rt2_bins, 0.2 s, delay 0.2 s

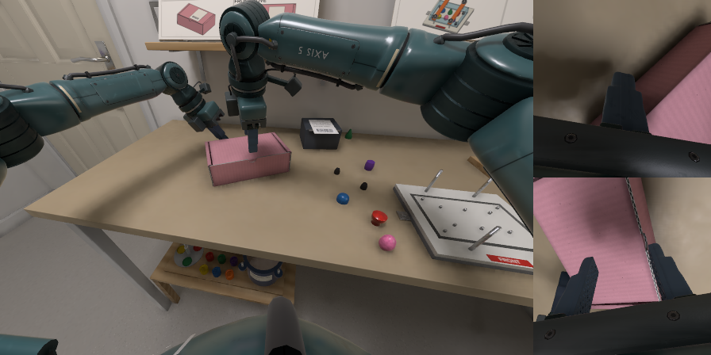R 510 73 117, 28 6 -96, -92 -28 -28, 53. L 630 178 51, 24 -45 -86, -45 -84 31, 0. Base. Camera 115 6 308, 79 5 -62, 7 -100 0

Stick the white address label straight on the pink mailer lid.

0 140 94 134 135 92 118 155 128 128 128 128 128 128 254 128 128 128
